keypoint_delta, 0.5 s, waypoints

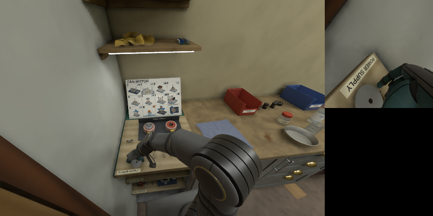R -138 593 299, 2 99 17, -100 3 -8, 37, tips 13 5 105, 13 73 106, 5 37 62. Base. Camera 625, 0 62 79, 100 0 0

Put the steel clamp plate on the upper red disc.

R501508502505500500494501499t500497499i500505499m500500501 B500500500
